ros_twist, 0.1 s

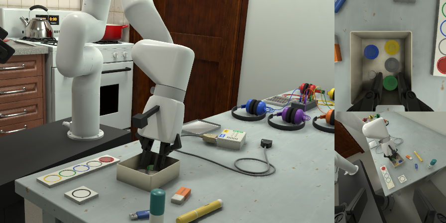R 337 -200 1110, 30 73 -61, 83 -52 -21, 89. L 481 102 834, -2 -34 -94, -100 7 0, 31. Camera 930 -639 1187, -47 84 -26, 86 50 6

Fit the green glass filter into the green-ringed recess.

right_twist: {linear: {x: 0.000, y: 0.000, z: 0.000}, angular: {x: 0.00, y: 0.00, z: 0.00}}
right_gripper: {position: 0.089}
left_twist: {linear: {x: -0.002, y: 0.000, z: 0.110}, angular: {x: 0.00, y: 0.00, z: 0.00}}
left_gripper: {position: 0.027}
